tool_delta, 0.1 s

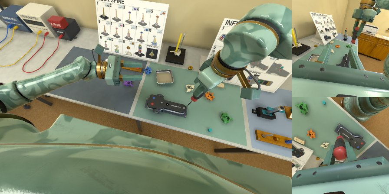R 193 341 194, -2 100 2, -84 -1 -55, 29. L -26 348 287, 100 7 2, 1 2 -100, 50. Base. Camera 1361, 0 90 45, 100 0 0

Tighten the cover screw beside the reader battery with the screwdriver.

R499498500497500440472 L500500500500500500500
